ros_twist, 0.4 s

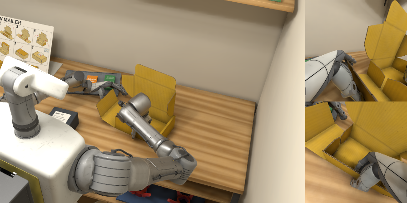R 618 -37 820, -35 9 -93, 93 -4 -36, 14, tips 16 33 134, 24 63 134, 6 63 133, -11 67 131. L 757 145 840, -3 -76 -65, -95 22 -21, 104, tips 9 12 132, 25 -113 135, 7 -113 135, -11 -113 131. Base. Camera -461 -586 2111, 68 30 -67, 45 -89 6

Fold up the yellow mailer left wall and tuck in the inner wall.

right_twist: {linear: {x: 0.000, y: 0.000, z: 0.000}, angular: {x: 0.00, y: 0.00, z: 0.00}}
right_gripper: {position: 0.040}
right_thumb: {thumb_x: 0.000, thumb_y: 0.000, thumb_z: 0.000}
right_index: {index_x: 0.002, index_y: 0.006, index_z: 0.001}
right_middle: {middle_x: 0.002, middle_y: 0.010, middle_z: 0.002}
right_ring: {ring_x: 0.000, ring_y: 0.003, ring_z: 0.001}
left_twist: {linear: {x: -0.006, y: -0.060, z: 0.016}, angular: {x: -0.05, y: 0.43, z: 0.01}}
left_gripper: {position: 0.102}
left_thumb: {thumb_x: 0.000, thumb_y: 0.000, thumb_z: 0.000}
left_index: {index_x: 0.000, index_y: 0.000, index_z: 0.000}
left_middle: {middle_x: 0.000, middle_y: 0.000, middle_z: 0.000}
left_ring: {ring_x: 0.000, ring_y: 0.000, ring_z: 0.000}
cmd_vel: {linear: {x: 0.000, y: 0.000}, angular: {z: 0.000}}
